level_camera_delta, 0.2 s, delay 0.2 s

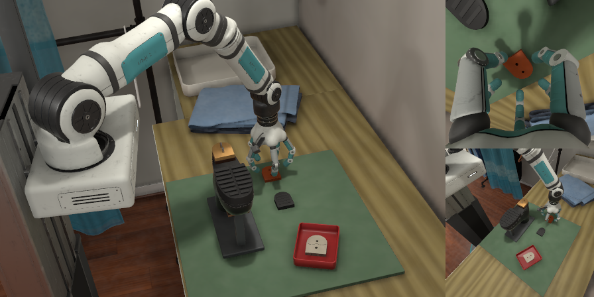R 36 1127 1465, 0 100 0, -20 0 98, 77, tips 0 -47 147, 44 -14 147, 28 38 147, -27 37 147, -44 -14 147. Base. Camera 1988, -6 59 81, 100 9 0

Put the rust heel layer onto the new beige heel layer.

R499505499500500500499t500501500i499501500m500499500r501499500l501500500 B500500500
